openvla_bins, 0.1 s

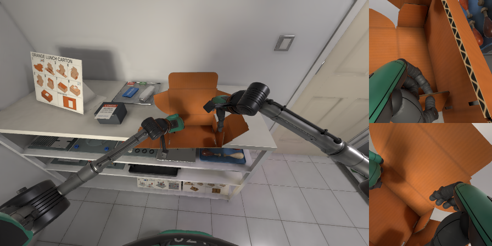R 123 -19 539, -3 60 80, -21 -78 59, 90, tips 15 -6 124, 21 100 126, 4 99 125, -12 100 122, -28 98 105. L -55 24 674, -24 9 97, -93 26 -25, 0, tips 17 -40 106, 19 -54 108, 6 -46 61, -10 -43 56, -22 -42 51. Base. Head 3 43. Camera 1426, 0 -71 -70

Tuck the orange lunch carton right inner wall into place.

144 128 124 130 129 130 239 128 128 128 128 128 128 128 128 128 128 128 128 128 128 128 128 128 128 128 128 128 0 128 128 128 128 128 128 128 128 128 128 128 128 128 128 128 128 128 128 128 128
